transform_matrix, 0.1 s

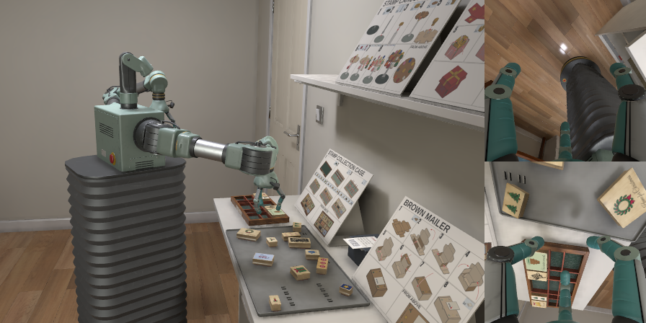R 430 -338 909, 6 2 -100, -72 69 -3, 75, tips 0 -45 146, 40 23 146, -40 23 147. L 303 330 1114, 0 -1 -100, 76 -65 0, 142, tips 0 82 147, 71 -41 147, -71 -41 147. Base. Camera -599 -1587 1507, 57 78 -25, 81 -58 2
right matrix: -0.688 -0.723 0.059 0.430 -0.723 0.690 0.021 -0.338 -0.056 -0.028 -0.998 0.909; gripper: 0.075; thumb: 0.000 -0.045 0.146; index: 0.040 0.023 0.146; middle: -0.040 0.023 0.147
left matrix: 0.647 0.763 0.001 0.303 0.763 -0.647 -0.005 0.330 -0.003 0.004 -1.000 1.114; gripper: 0.142; thumb: 0.000 0.082 0.147; index: 0.071 -0.041 0.147; middle: -0.071 -0.041 0.147
base: 0.000 0.000 0.000

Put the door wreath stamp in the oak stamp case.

right matrix: -0.789 -0.614 0.014 0.355 -0.614 0.789 0.004 -0.371 -0.014 -0.005 -1.000 0.905; gripper: 0.076; thumb: 0.000 -0.046 0.146
left matrix: 0.647 0.763 0.001 0.303 0.763 -0.647 -0.006 0.330 -0.004 0.004 -1.000 1.114
